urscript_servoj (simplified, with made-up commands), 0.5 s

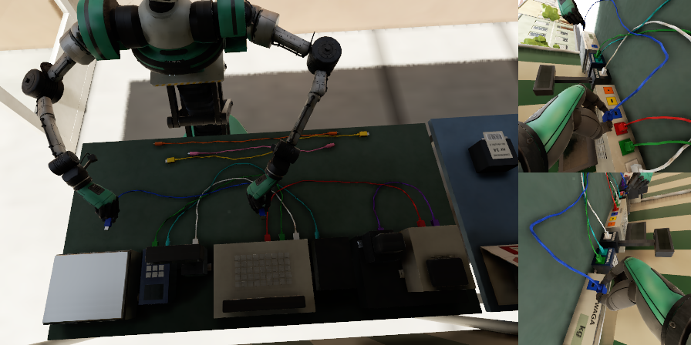R joints 35 60 -35 102 73 -42 -65, 575 -260 118, 63 -15 -76, 24 97 1, 6, tips 15 33 125, 16 62 127, 7 45 64, -10 42 58, -22 41 52. L joints 76 67 -84 98 98 -28 -74, 583 249 120, 63 9 -77, -16 99 -1, 6, tips 13 -32 124, 16 -61 126, 6 -45 65, -10 -42 57, -22 -41 52. Torso joints 288. Base. Camera 846 239 1099, -37 1 -93, 7 100 -2
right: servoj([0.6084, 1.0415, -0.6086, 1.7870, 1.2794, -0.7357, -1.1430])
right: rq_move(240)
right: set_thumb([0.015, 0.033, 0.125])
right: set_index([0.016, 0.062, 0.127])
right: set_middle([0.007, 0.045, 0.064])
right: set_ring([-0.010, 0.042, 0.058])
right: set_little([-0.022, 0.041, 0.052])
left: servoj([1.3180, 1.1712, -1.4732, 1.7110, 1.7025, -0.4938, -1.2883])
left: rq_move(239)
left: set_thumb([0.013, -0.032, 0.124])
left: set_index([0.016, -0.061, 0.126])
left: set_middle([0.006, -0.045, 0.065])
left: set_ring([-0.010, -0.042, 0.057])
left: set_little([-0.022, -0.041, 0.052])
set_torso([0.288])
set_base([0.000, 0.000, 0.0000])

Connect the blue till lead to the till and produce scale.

right: servoj([0.7105, 0.8580, -0.6593, 1.5488, 1.4536, -0.8075, -1.5131])
right: rq_move(255)
right: set_thumb([0.016, 0.050, 0.119])
right: set_index([0.018, 0.046, 0.120])
right: set_ring([-0.010, 0.043, 0.056])
right: set_little([-0.021, 0.042, 0.051])
left: servoj([1.2231, 0.9589, -1.3548, 1.4148, 2.0191, -0.6555, -1.7900])
left: rq_move(255)
left: set_thumb([0.015, -0.040, 0.122])
left: set_index([0.016, -0.052, 0.124])
left: set_middle([0.007, -0.045, 0.063])
left: set_ring([-0.010, -0.043, 0.057])
left: set_little([-0.022, -0.042, 0.051])
set_base([0.000, 0.000, -0.0001])
